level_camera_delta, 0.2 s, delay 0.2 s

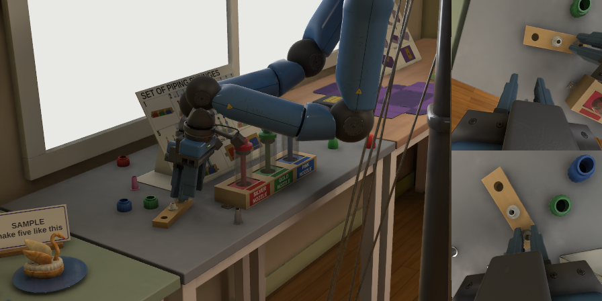R -133 658 1592, -20 95 -23, -76 0 65, 15. L -93 591 1468, -15 99 6, 35 0 94, 31. Base. Camera 1554, -1 33 95, 100 3 0

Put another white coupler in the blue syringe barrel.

R501490501500500500485 L500500500 B500500500
